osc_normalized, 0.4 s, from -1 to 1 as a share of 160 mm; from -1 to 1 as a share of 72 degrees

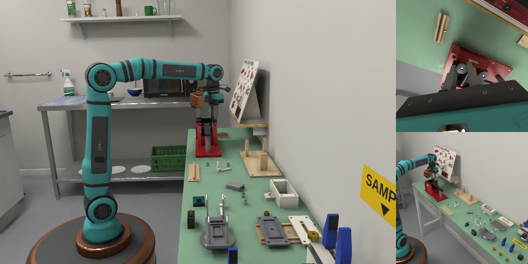R 559 360 144, 0 0 -100, 73 -69 0, 23. Camera 761 -1204 490, -17 95 -26, 98 17 -3

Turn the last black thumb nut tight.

[0.003, 0.000, 0.004, 0.001, 0.002, 0.302, 0.30]
